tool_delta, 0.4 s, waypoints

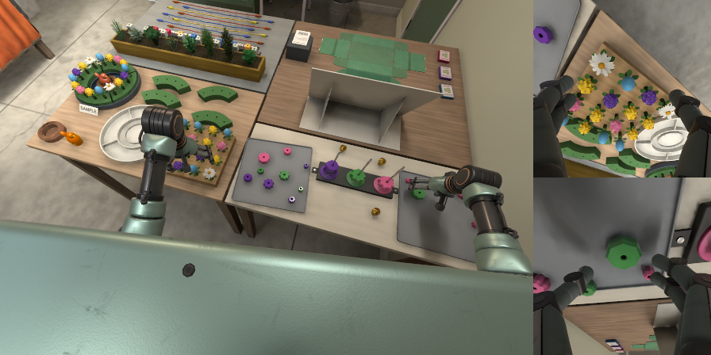R 581 760 318, 12 95 28, -93 0 36, 68, tips 0 -43 146, 12 42 147, -12 42 147. L -248 643 364, -4 99 11, -94 0 -34, 112, tips 0 65 145, 12 -64 147, -12 -64 147. Base. Camera 815, 0 90 44, 100 0 0

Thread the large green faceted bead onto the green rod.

R509501527499500501484t500509500i500491500m500491500 L500500500500500500501t500500500i500499500m500499500 B500500500
